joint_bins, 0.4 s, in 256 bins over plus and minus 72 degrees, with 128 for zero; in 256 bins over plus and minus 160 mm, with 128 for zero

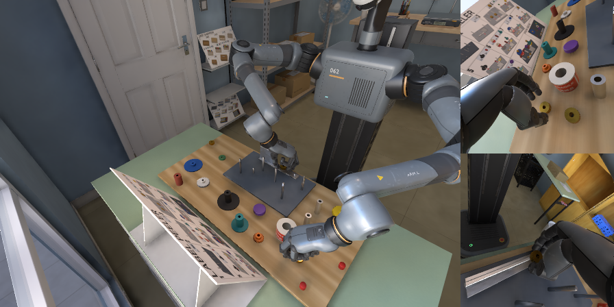R joints 90 58 -92 107 135 -61 -80, 452 -58 47, 0 -1 -100, -64 77 -1, 24, tips 15 28 123, 25 69 125, 6 68 125, -13 41 58. L joints 67 52 -62 73 97 -53 -24, 709 179 56, 0 0 -100, -61 79 0, 38, tips 17 -20 124, 26 -74 125, 6 -75 125, -13 -40 67. Torso joints 606. Base. Camera 1032 288 662, -52 -57 -64, -70 71 -6

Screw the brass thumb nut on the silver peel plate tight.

127 104 133 109 120 82 74 81 129 125 128 128 129 128 128 131 127 128 128 131 128 128 128 129 128 128 129 101 128 128 128 128 128 128 128 128 128 128 128 128 129 128 128 128
